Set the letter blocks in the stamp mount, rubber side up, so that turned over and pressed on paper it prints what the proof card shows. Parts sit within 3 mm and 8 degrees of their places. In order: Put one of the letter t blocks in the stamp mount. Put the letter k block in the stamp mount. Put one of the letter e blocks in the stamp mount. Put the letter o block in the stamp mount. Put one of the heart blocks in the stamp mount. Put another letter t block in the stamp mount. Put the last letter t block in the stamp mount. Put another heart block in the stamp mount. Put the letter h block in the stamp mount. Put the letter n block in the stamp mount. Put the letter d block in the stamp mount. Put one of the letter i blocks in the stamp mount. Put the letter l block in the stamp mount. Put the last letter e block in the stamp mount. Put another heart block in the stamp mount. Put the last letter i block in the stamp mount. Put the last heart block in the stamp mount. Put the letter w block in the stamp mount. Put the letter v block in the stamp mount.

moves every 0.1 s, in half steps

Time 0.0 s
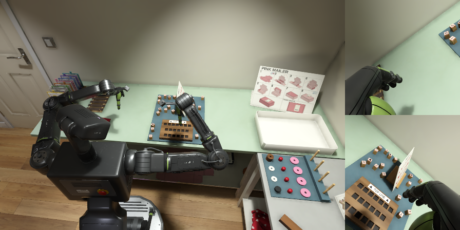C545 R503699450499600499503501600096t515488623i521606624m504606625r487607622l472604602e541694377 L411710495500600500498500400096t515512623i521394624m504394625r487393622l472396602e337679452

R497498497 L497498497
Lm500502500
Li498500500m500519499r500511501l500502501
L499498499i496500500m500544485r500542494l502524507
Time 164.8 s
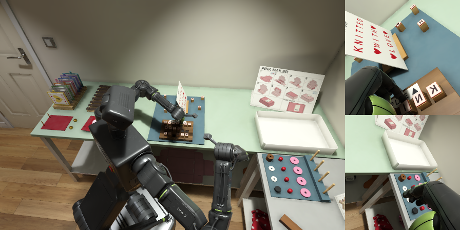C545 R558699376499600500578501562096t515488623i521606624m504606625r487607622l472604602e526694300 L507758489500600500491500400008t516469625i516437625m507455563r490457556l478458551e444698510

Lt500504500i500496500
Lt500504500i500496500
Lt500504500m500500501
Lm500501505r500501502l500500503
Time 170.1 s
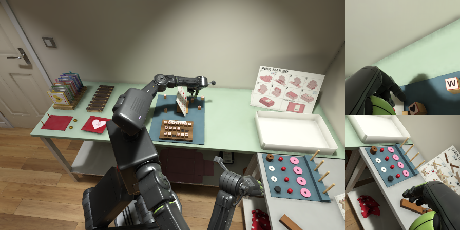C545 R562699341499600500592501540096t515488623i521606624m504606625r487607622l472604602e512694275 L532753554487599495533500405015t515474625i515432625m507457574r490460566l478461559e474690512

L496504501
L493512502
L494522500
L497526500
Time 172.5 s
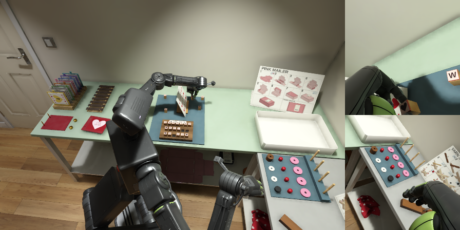C545 R562699341499600500592501540096t515488623i521606624m504606625r487607622l472604602e512694275 L530749548487599496529500404005t515467624i515438625m507456568r491460559l479461554e469686514

L476476390497518497500t502486496m500500497r499499498l500499498
L474488380497520497500
L476492379496520496500m500500497
L476492379496518496500m500499498r500499499l500499499
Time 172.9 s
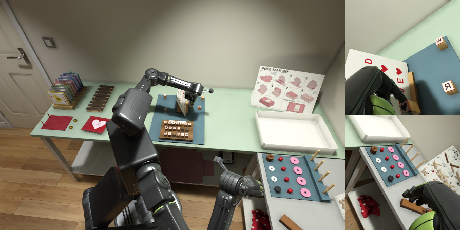C545 R562699341499600500592501540096t515488623i521606624m504606625r487607622l472604602e512694275 L525746523490599496515498401006t515468624i515438625m507456565r490459557l479460552e461683518

L476492379496518496500e501492499
L476494379496520496500e511488494
L476498379494520497500r500499499l500499499e525478485
L474502383494520497500e532478481
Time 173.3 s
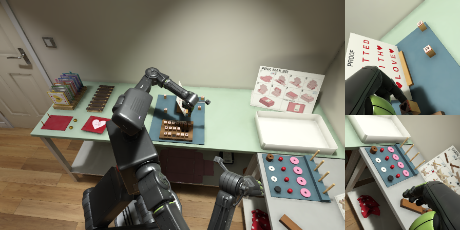C545 R562699341499600500592501540096t515488623i521606624m504606625r487607622l472604602e512694275 L520745497492600495500495400006t515468624i515438625m507455563r490458557l478459551e463680517

L477506391494518497500e538480478
L482518413494514497500e538480475
Re500502500 L485528435494510497500
L491536466
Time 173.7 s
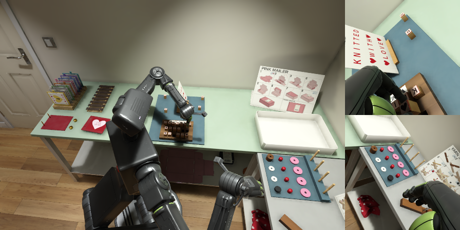C545 R562700341499600500592501539096t515488623i521606624m504606625r487607622l472604602e512694275 L517748479494600493490493401006t515468624i515438625m507455563r490458556l478458551e471677512

L496536490
L499522501
L499506501
hold
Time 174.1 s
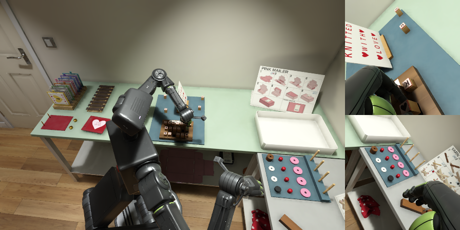C545 R562699341499600500592501540096t515488623i521606624m504606625r487607622l472604602e512694275 L516754476494600492489492401006t515468624i515438625m507455563r490458556l478458551e473679511

L497498500
hold
L497502500503502500500
L497506497
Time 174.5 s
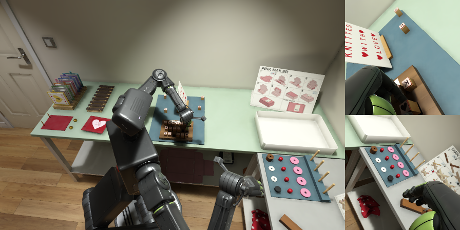C545 R562699341499600500592501540096t515488623i521606624m504606625r487607622l472604602e512694275 L516754476494600493488492401006t515468624i515438625m507455563r490458556l478458551e473680511

L497508497503500500500
L497506500
L496504504
L494502506
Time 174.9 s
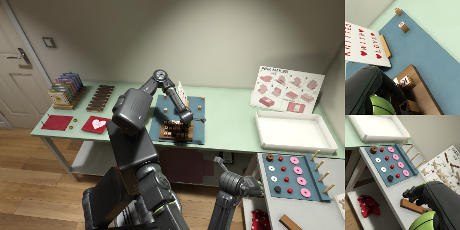C545 R562699341499600500592501540096t515488623i521606624m504606625r487607622l472604602e512694275 L516756476494600494488494401006t515468624i515438625m507455563r490458556l478458551e474681511

L496502501506500506500
L501506496514500511500
L504508493514500511500
L503510497510500507500
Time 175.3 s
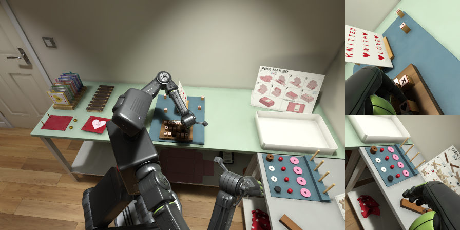C545 R562699341499600500592501540096t515488623i521606624m504606625r487607622l472604602e512694275 L516757475487599503488501401006t515468624i515438625m507455563r490458556l478458551e479681507

L500508500506500503500
L497502500501500501500
hold
hold
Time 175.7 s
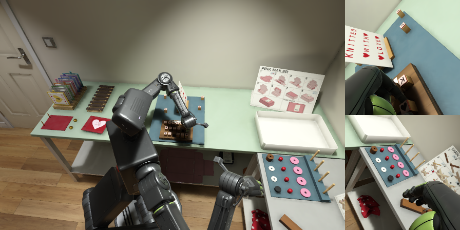C545 R562699341499600500592501540096t515488623i521606624m504606625r487607622l472604602e512694275 L516758475486599504488503401006t515467624i515438625m507455563r490458556l478458551e481682506

L499500501
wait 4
Lt500493498i501507498
Lt499500500i500501500
Lt500502500i500498500
Lt500504500i500496500
